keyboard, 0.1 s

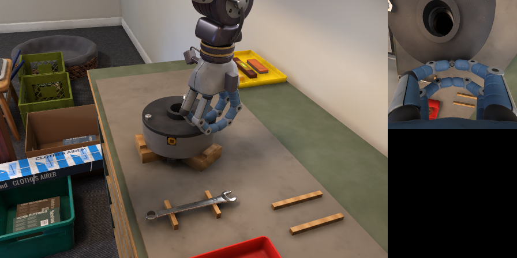R 49 376 565, -1 100 0, 79 0 61, 7, tips 18 -12 131, 18 12 131, -18 5 130, -18 -6 130. Base. Camera 483, 2 56 83, 100 -4 0

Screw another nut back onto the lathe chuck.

> a4 s1 e12 x7
